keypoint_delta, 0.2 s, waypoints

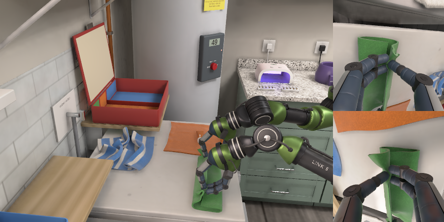R 152 570 860, -37 93 4, 92 37 -12, 0, tips 0 -8 142, 12 9 144, -12 9 145. L 126 569 691, -36 93 5, -92 -37 12, 0, tips 0 8 143, 12 -8 145, -12 -8 145. Base. Camera 628, 0 42 91, 100 -1 0

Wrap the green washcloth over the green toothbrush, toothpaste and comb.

R503499500500500500500500500t500509496i500493497m500493498 L504499499500500500499500500t500489495i500508497m500508496 B500500500
